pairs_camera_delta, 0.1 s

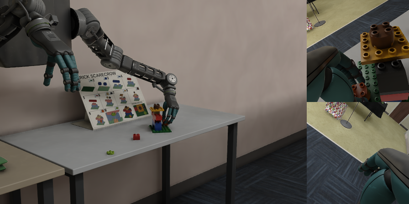R -236 -46 1074, 0 98 20, 77 13 -62, 96, tips 15 -12 123, 21 106 124, 4 106 125, -13 107 122. L 64 96 2169, -27 96 8, -46 -21 87, 24, tips 15 -27 124, 25 -65 125, 6 -67 125, -10 -41 57. Base. Camera 1308, 0 -98 -20

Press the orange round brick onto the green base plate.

R: position x=+0 y=+0 z=+0 | L: position x=-4 y=+0 z=+0 rotation rx=+0.4 ry=+4.5 rz=-4.4 grip=-15 thumb thumb_x=+2 thumb_y=-22 thumb_z=-8 index index_x=-3 index_y=+11 index_z=-3 middle middle_x=+0 middle_y=+11 middle_z=-4 ring ring_x=+0 ring_y=+0 ring_z=+0 | base forward=+0 left=+0 turn_left=+0.0
